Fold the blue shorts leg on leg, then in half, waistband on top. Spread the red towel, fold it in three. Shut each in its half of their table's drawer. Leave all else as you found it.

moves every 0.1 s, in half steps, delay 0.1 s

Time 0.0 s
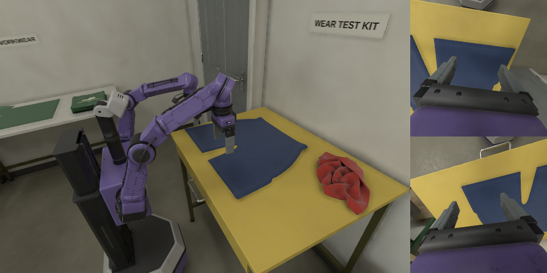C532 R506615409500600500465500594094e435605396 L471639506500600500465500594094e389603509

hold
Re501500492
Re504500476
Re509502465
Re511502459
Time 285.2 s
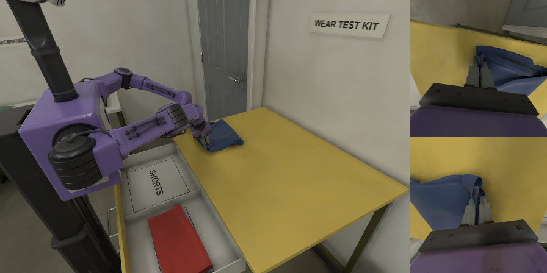C532 R488666481522597510411524461011e465580399 L469667526517598507590482539008e383579527

R504510502500500500494
R504510502498500501495
R504508502498500501495
R503508500498500501495
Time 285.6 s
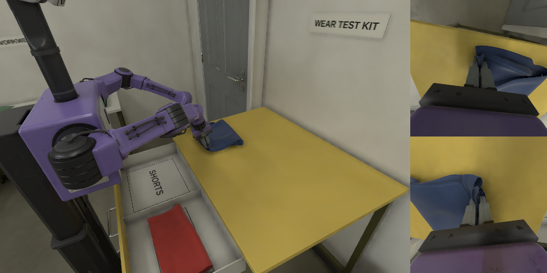C532 R488665481522597510411524461010e465580399 L469667527517598507590482539008e384579527

hold
R504510499
L501508504
hold
R503508500
hold
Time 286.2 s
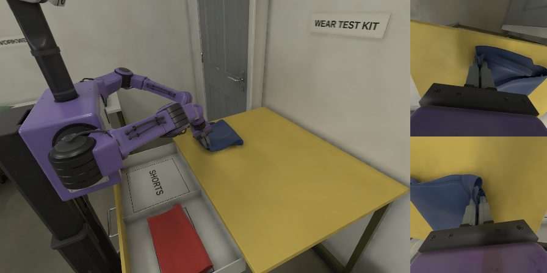C532 R488665481522597510411524461010e465580399 L469667527517598507590482539008e383579527

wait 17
L501510502
hold
L501508502
hold
hold
L500510503
hold
hold
L501508502
hold
L501510502
hold
hold
hold
L500508503
hold
hold
L501510502
hold
hold
L501508502
hold
hold
hold
hold
hold
hold
hold
hold
hold
hold
hold
R503506500
L500506503
R503504500
R503504500 L501504502
L501502502
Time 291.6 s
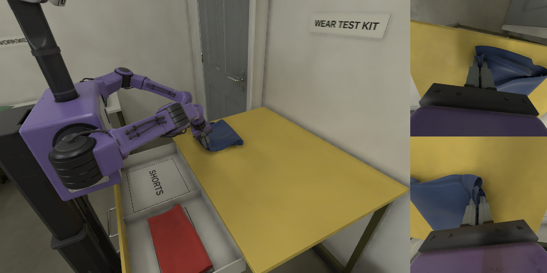C532 R488665481522597510411524461009e465580399 L469666527517598507590482539008e383579527

R503504500498500501500 L501500502500500503500
R502498499497500502500 L498494501
R500492497 L497486500
R496486495497500502500 L493478498500500503500
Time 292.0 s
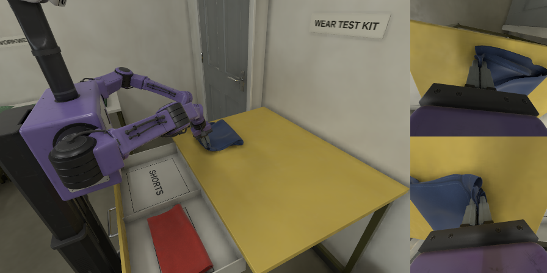C532 R488665481521597510411523461009e466580399 L469666527516598507590482539007e384578527

R492482493 L492476496
R487480490497500502500 L488476491
R487480487 L486478488
R489482489 L487482490
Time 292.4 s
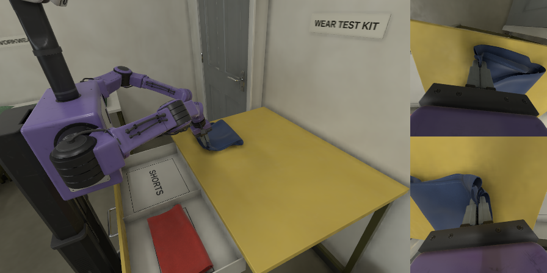C532 R487662480520598508411522461008e467577398 L468662526515599507590483539006e382577527

R491486492 L491488492
R494490495 L494494495
hold
hold
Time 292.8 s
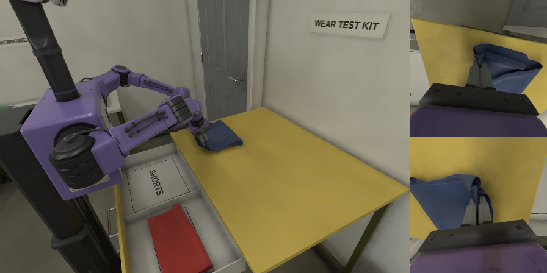C532 R486660479519598508410521461008e468574397 L466660525515599507590483539006e380576528

hold
R497498492 L497496492
R492494483500500503500 L493492485
R488490471 L488488471
R483486462 L483486462
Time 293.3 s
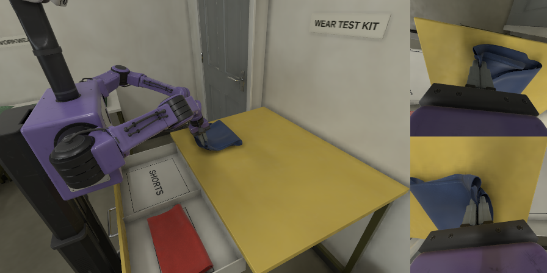C532 R485659478519598508410521461008e469572396 L465659524515599507590484539006e379575528

R480486458500500503500 L478486456498500501500
R478488456498500504500 L477488454
R477490454e524472469 L476490456
R477492454498500504500 L477492454
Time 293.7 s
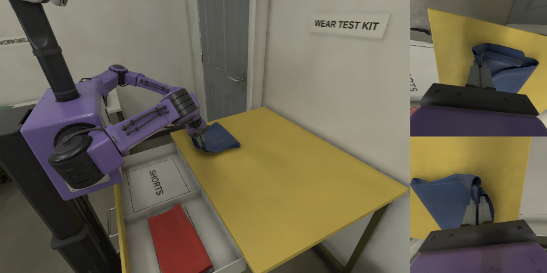C532 R482657471518598508410519461008e473566391 L462657517515599506590484539006e376574528

R474494454498500504500 L476494456
R477496454498500504500 L474496454
R474498454 L474498454500500503500e491504502
R474498454498500504500 L474498454e493506501
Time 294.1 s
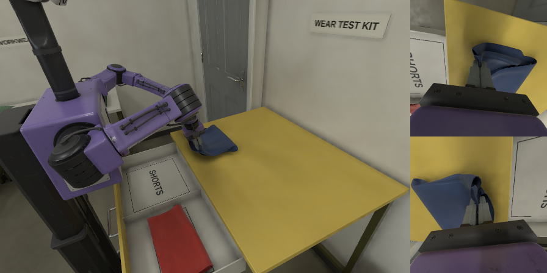C532 R478656464515599507410517461008e476561386 L458656509515599506590484540006e374574528

R474500454 L476498456498500504500
R476498453498500504500 L474500454
R474500454498500504500 L473500455
R473498455498500504500 L471500456500500503500
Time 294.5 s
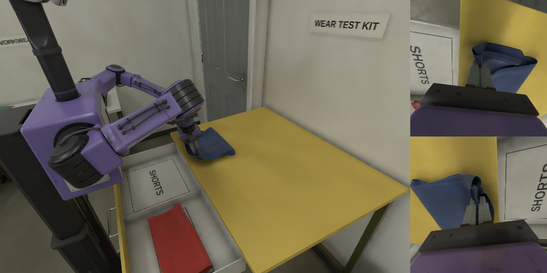C532 R474656456514599507409515460008e478557382 L454656502513599506591486540006e373574528

R468500459496500505500e506486482 L468498459498500504500
R463498463e505488486 L465498464
R460500468496500505500 L460500468
R456502473 L458502475500500503500
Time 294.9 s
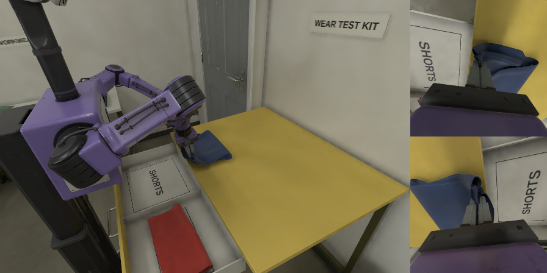C532 R469656449511599506409513460008e479554378 L449655495511599505591488540006e372574528

R461504479 L461504479498500504500
R469504486497500502500 L469504486
R481502492 L483504491
L492502496
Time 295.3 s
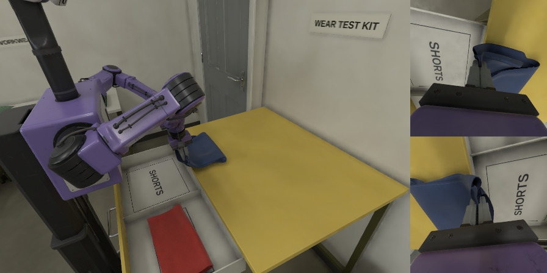C532 R462656445510599505409511460008e479552378 L442656491510599504591489540006e368575528

hold
hold
hold
hold
hold
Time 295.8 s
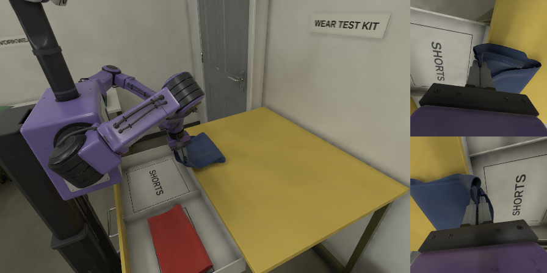C532 R461656445509600504409510460008e478552379 L441656490510599504591490540006e367575528

hold
B494500500
B480500500
R498498497502500499500 B464500500
B454500500
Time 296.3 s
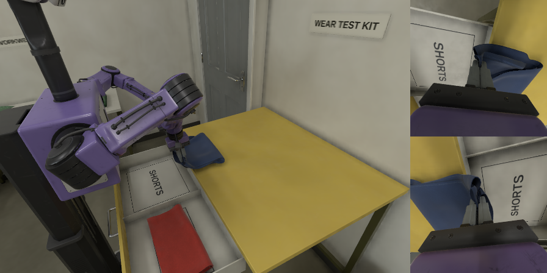C532 R458657443508600503409509460008e476552377 L438657489509600504591491540006e364575527

B453500500
B461500500
B478500500
hold
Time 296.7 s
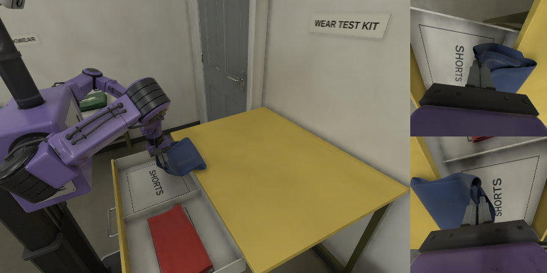C532 R439656435510599505409511460008e459552370 L419656481510599504591489540006e348575520

hold
hold
R496498498
L492494496502500499495
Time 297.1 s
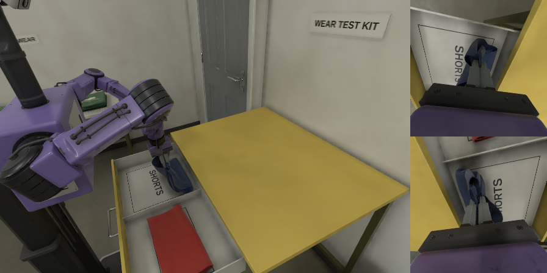C532 R441657436509600504409510460008e458552369 L421657481509600504591490540005e347575519

hold
L503500500500500500500
L504502502
hold
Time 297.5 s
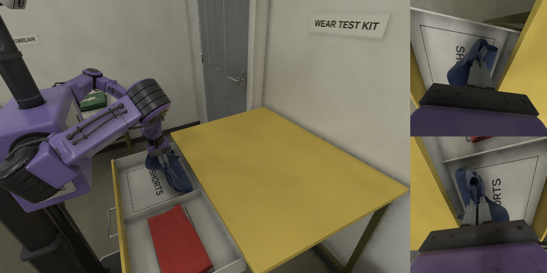C532 R440656435509599504409510460008e458552370 L420656481510599504591490540004e346575519

hold
hold
hold
hold
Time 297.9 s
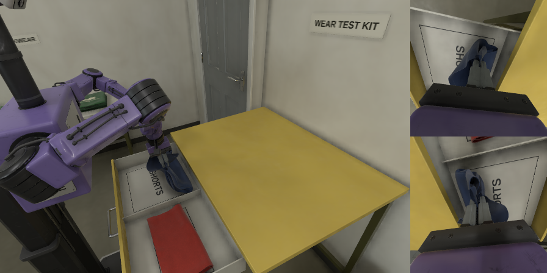C532 R440656435509599504409510460008e458552369 L420656481510599504591490540004e346575519

hold
R496506498 L496506498
R493512498498500501500 L493512498500500503500
R488522494498500504500 L488522494498500504500
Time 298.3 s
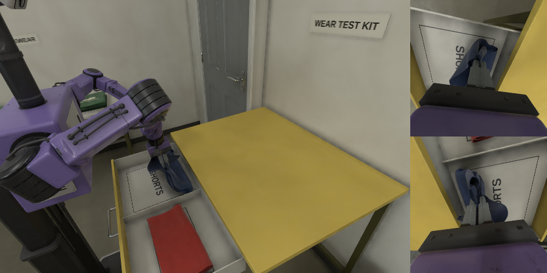C532 R440657435509599504409510460008e458552370 L420657481510599504591490540004e346575519

R485528494 L485528494498500504500
R481532492499500506500 L481534492498500504500
R478532492498500504500 L477534490498500504500
R477532490496500505500 L476532488499500506500
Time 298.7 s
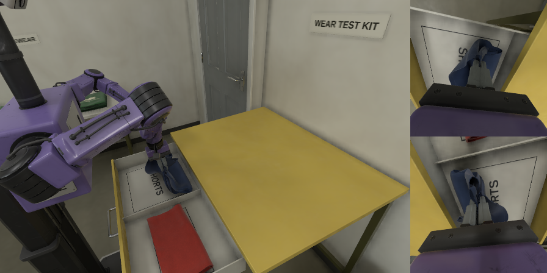C532 R438661434507600503409508460008e458554371 L418661480507600503591492540004e347576519

R477530490498500504500 L474532490498500504500
R476530488498500504500e502520506 L476530488498500504500
R473530488 L474530490
R472528486500500503500 L473528488498500504500
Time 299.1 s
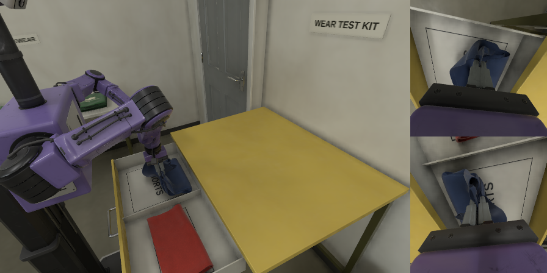C532 R433667433504600502408505460008e457557373 L413667478504600502592495540004e347577519

R470528488500500503500 L472528486
R470526488500500503500 L472526486
R470526488500500503500 L469526486500500503500
R472524486500500503500 L469524486
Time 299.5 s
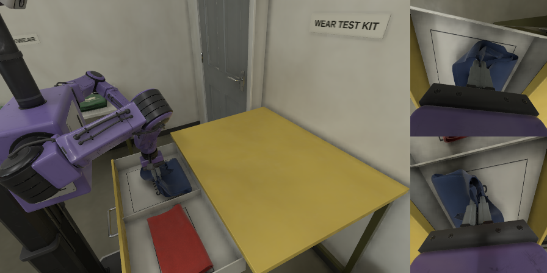C532 R428672431503600501408503460008e457560375 L409672476503600501592497540004e347578519

R471522485498500504500 L469522486498500504500
R468520485498500504500e499516506 L469522486
R465520484498500504500 L466520486498500504500
R465518484498500504500 L465518484498500504500
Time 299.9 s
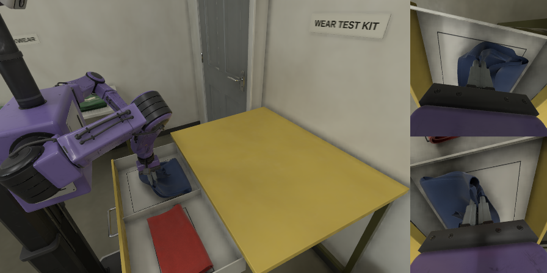C532 R423676428501600500408501460008e456562377 L403676474501600500592499540004e346580519

R465518484496500505500 L465516484496500505500
R465516484498500507500 L465516484496500505500
R465516484498500507500 L465518484498500507500
R465518484498500507500 L465520484
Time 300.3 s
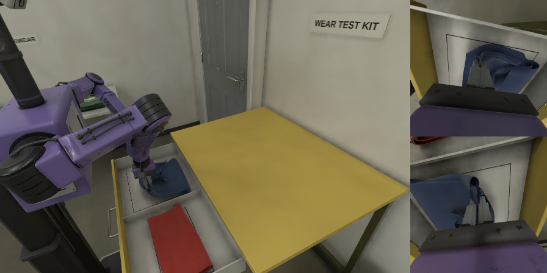C532 R418679426499600499408498460008e455565379 L398679472499600499592502540004e344581519

R468522485 L468522485499500506500
R472526486498500504500e498526507 L472526486498500504500e499514498
R477530490498500504500e506540498 L476530488498500504500
R481534492e511554494 L481534492498500504500
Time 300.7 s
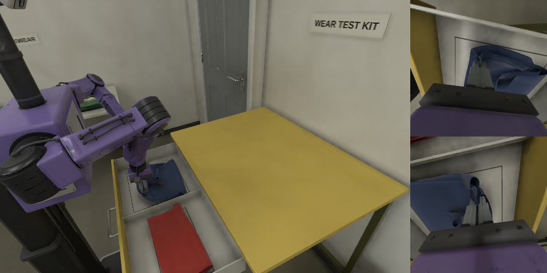C532 R412683423496600498408495460008e453567381 L392683469495600498592505540004e344582519

R485536494498500504500e507548492 L485534494
R489532493e500534500 L491532495
R495524496e498522501 L493526498498500501500
R496514498
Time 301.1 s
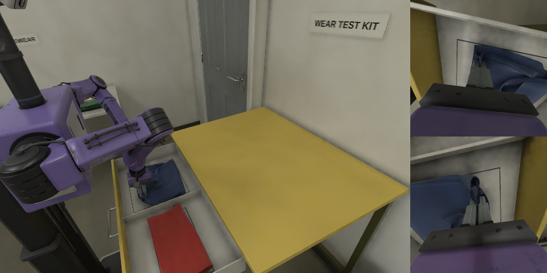C532 R410689422494600497409493460008e454575380 L390689468494600498591507540004e346584518

hold
hold
hold
R496500498500500500515 L496500498500500500517
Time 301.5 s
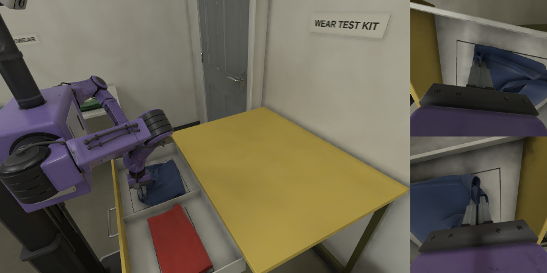C532 R409690422494600497408493460008e454577381 L389690468494600497591507540004e347585518

R492500496500500500525 L492500496500500500530
R488500494e500504500 L488500494
R485500494500500500512e505510494 L487500493500500500512
R485500494 L487500493
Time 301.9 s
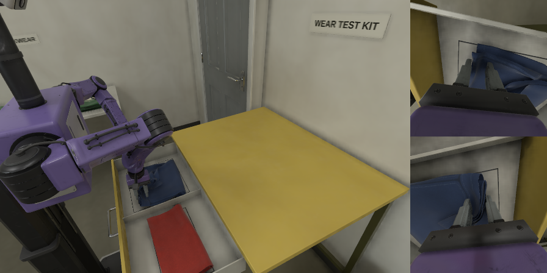C532 R408690421494600497409493460045e454577381 L388690467494600497591507540045e346585518

R485500494500500500513 L487500493500500500512
R488500494 L486500495
R488500494 L486500495
hold
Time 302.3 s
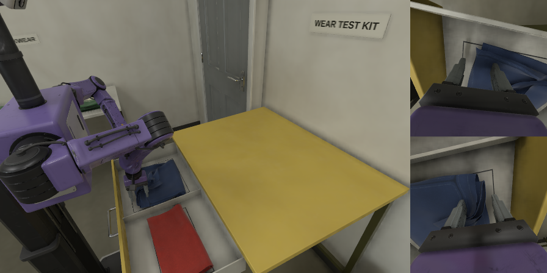C532 R406691421494600497408493460058e454578381 L386690466494600497591507540058e345585518

R495498496 L495498496
R499488498499500506500 L499486498499500506500
R500474500496500511500 L499470498497500510500
R503452500494500518500 L503450500495500516500
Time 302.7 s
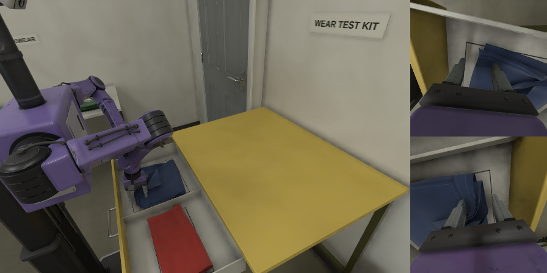C532 R404689420493600497409492460058e454578381 L385689466492600497591508540058e344585518

R506436501492500519500e532480460 L506438501492500519500
R514426499494498515500 L515432503494500515500
R525426496 L525436506
R534430489500500500500 L536444507500500500500
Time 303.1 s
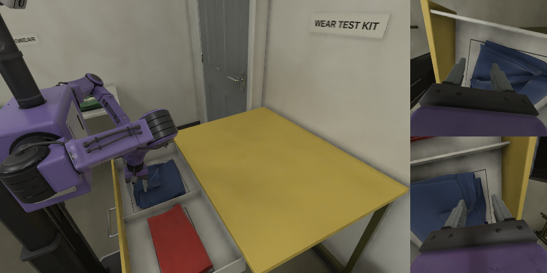C532 R406679420483598493410482460058e458574375 L386679466484598493590518539058e343581519

R543436484502500496500 L545452508502500496500
R550444476502500493500e520448451 L549460508504500492500
R555450470502500493500e519454447 L551468506504500492500
R556458459502500493500e521458438 L551476504505500491500
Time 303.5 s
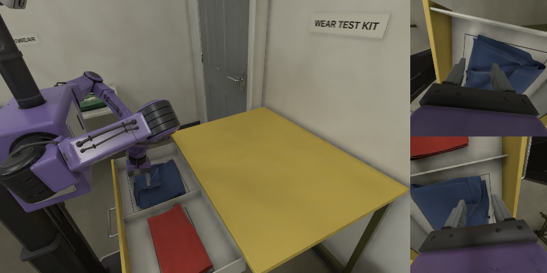C532 R413668417485599494410484460058e462565368 L393671468486599494591515540058e343579519

R556466451502500493500e520462434 L550482502504500489500
R554474445502500493500e519468430 L546488500504500489500
R551478442502500493500e514472431 L542490498504500489500
R549480439e512474427 L539494498505500491500
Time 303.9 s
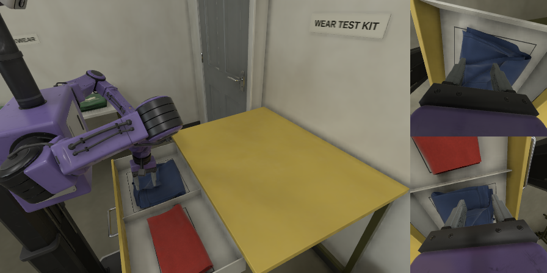C532 R423662409489599496409489460058e466558357 L402668468492600497591509540058e348578519

R548484438501500494500e509476424 L539494495504500492500e524504499
R549486436e507480421 L538496493504500492500e524504499
R548488438500500497500e504484421 L535496493502500493500
R539490447500500497500e502488430 L529498495502500493500
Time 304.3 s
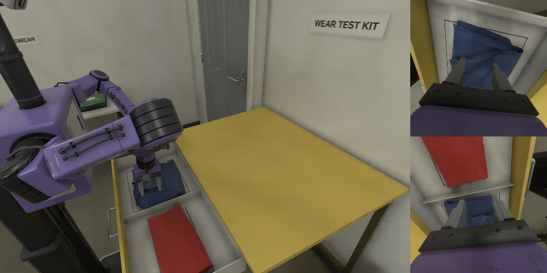C532 R431659398492600497409492460058e468554343 L408667467497600499592503540058e353578519

R530494457 L522500496502500493500
R518496474
hold
hold
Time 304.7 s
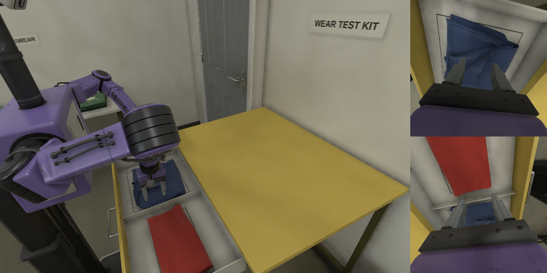C532 R436658391493600498409493460058e468552333 L412667466500600500592500540058e356578519

hold
R500500497 L506500488500500500495
R502500493 L515502473500500500484
R505500486 L524506453
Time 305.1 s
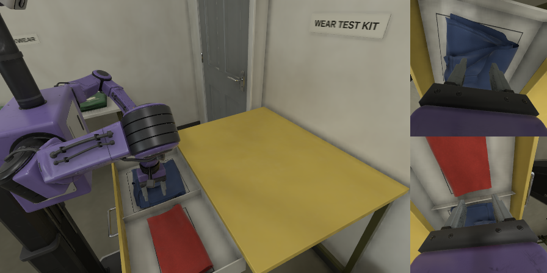C532 R436658391493600497409493460058e468552332 L412667466500600500592500540042e356578519

R508500481 L533508439498500501488
R508500478 L537510431
R507500479 L539512427500500500487e593512470
R506500478499500498500 L539516427e590516466
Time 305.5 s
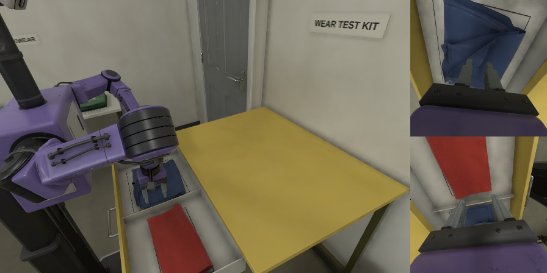C532 R438658388493600497409493460058e467551329 L418668455500600500592500540017e369578516

R506500478 L538518428500500500483e585518462
R507498479 L539522429e579520459
R507500479 L537526431e574522455
R507498479 L538532432e569528452
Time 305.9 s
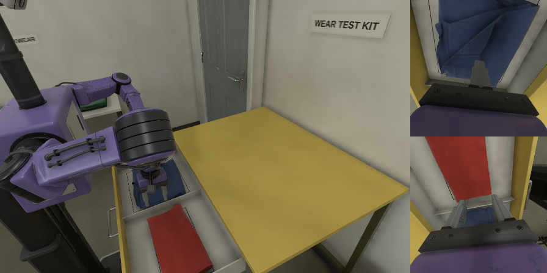C532 R439658385494600497409493460058e467551326 L423671445499600500592500540000e384581510

R505500481500502500500 L538536435e560534451
R505500481 L536544442e552540449
R504500482 L531550448e544536453
R503500488 L525550460e532536460
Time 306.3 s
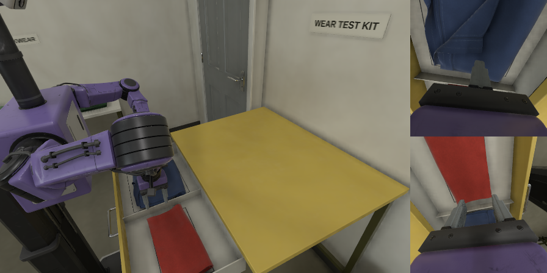C532 R440658381494600497408493460058e466551322 L431678432499600501592501540000e396587501

R501500492 L518542474499500498500e521528471
R502500496 L509526488
hold
L501504502
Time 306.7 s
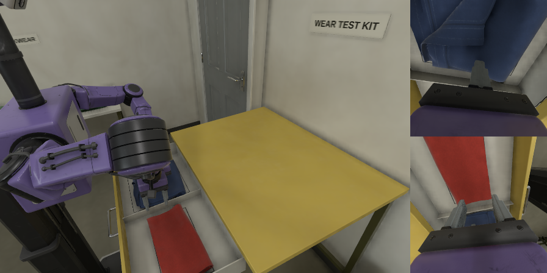C532 R440658380494600497408493460058e466551320 L434685428499600500592501540000e401592495

hold
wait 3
L497506500
L494512499
L487520500
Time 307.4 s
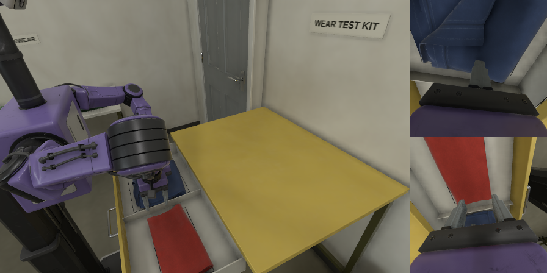C532 R440658380494600497408493460058e466551319 L434685428500600500592500540000e400592495

L481522502
L474520505
L469514509
L467508513
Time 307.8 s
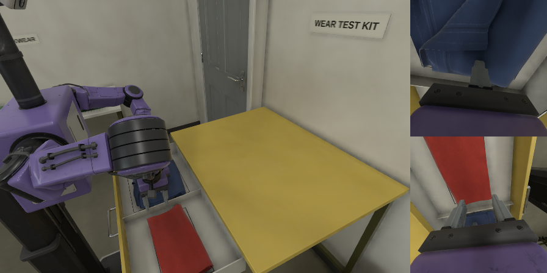C532 R440658380494600497408493460058e466551319 L431689428500600500592500540000e400594495

L465504514e478504520
L467500516
L466500519
L466498519
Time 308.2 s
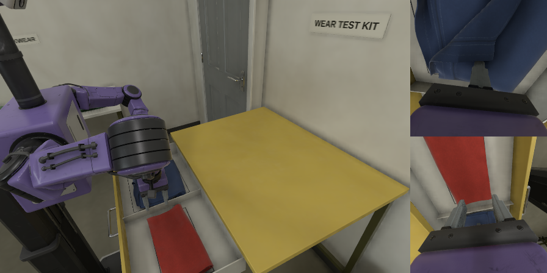C532 R440658380494600497408493460058e466551319 L425690430500600500592500540000e396594498

L466498519
L466498519
L469498519
L468498520
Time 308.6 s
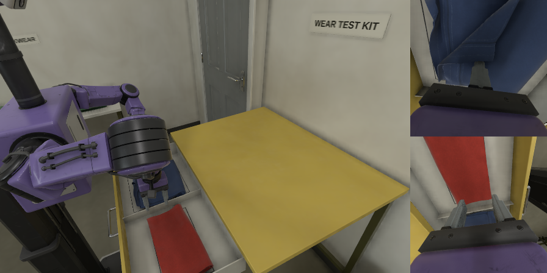C532 R440658380494600497408493460058e466551320 L419690434500600500592500540000e393593502

L466498519
L466498519e470500521
L467498516500500503500
L466496519
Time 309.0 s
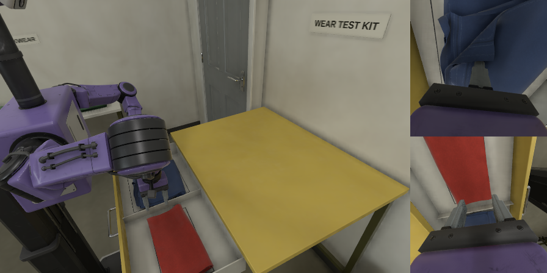C532 R440658380494600497408493460058e466551320 L414689437500600500592500540000e388592505

L465494517
L466494519500500503500
L468494517
L468492517498500504500
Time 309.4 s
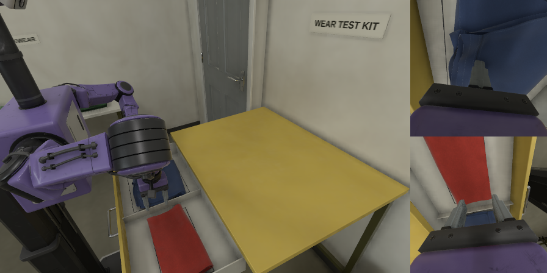C532 R440658380494600497408493460058e466551319 L408689440499600499592502540000e384591508

L467490516
L468488517498500504500
L468486517498500504500
L471484515498500507500e465490517
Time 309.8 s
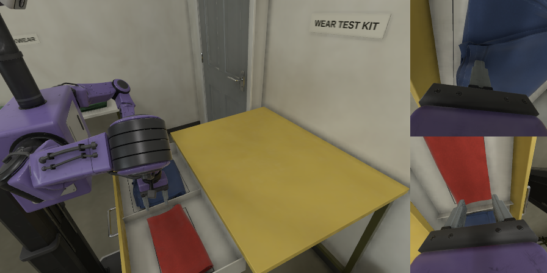C532 R440658380494600497408493460058e466551319 L403687443497600498592504540000e378589511

L473480514
L475476514498500507500
L479474516
L485472519496500505500
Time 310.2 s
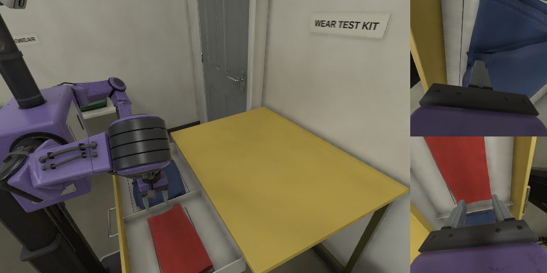C532 R440658380494600497408493460058e466551320 L398684446494600497591507540000e372587514

L490470520499500506500
L496468521499500506500
L498468520499500506500
L499468518498500504500
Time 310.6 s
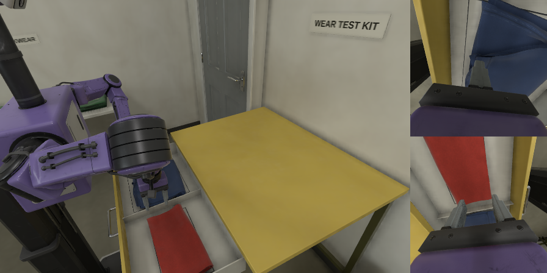C532 R440658380494600497408493460058e466551320 L396679449491599496591510540000e367583516

L499468518
L502468519498500504500
L505470519
L505474514
